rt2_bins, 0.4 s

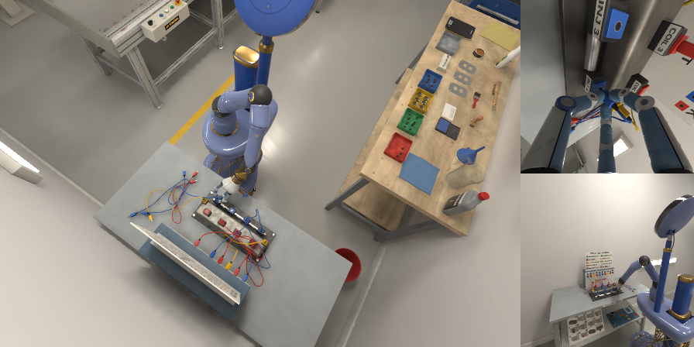R 432 235 92, 66 -26 -70, 66 -24 71, 11, tips 0 -14 147, 12 5 147, -13 5 147. Base. Camera 665 532 1315, -35 -15 -92, -54 84 7

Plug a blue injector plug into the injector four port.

0 128 128 123 128 128 128 255 128 128 128 128 128 128 128 128 128 128 128 128
